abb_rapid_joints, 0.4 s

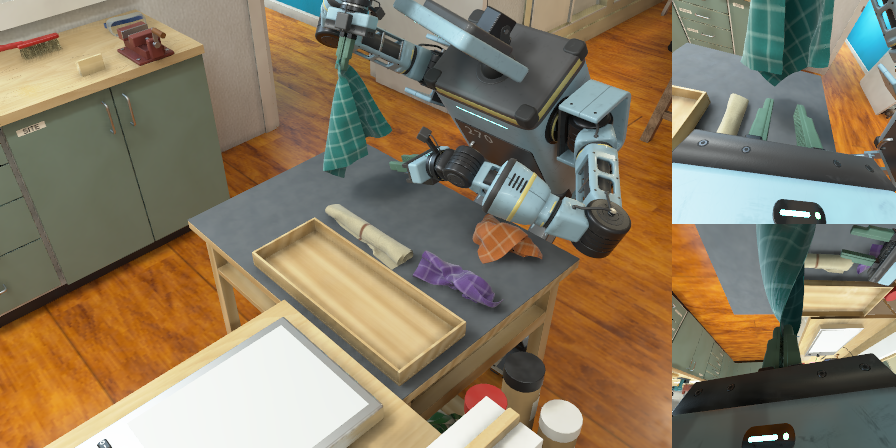R joints 155 31 -65 87 97 -113 -136, 507 -165 1232, 45 10 -89, -27 96 -3, 2. L joints 112 42 -66 113 -63 45 -29, 474 -4 1019, -1 -93 -37, -100 1 0, 30. Torso joints 307. Base. Camera 1425 945 1890, -48 -62 -62, -76 65 -6
T_ROB_R: MoveAbsJ [155.4,30.7,-64.8,86.7,96.7,-113.1,-135.6], vmax, fine, tool0;
T_ROB_R: g_MoveTo 2.0;
T_ROB_L: MoveAbsJ [112.3,41.6,-66.3,112.9,-63.2,44.9,-28.9], vmax, fine, tool0;
T_ROB_L: g_MoveTo 30.1;
Set_torso [307.4];
Set_base [0.0,0.0,0.0];

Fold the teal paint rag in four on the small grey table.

T_ROB_R: g_MoveTo 4.5;
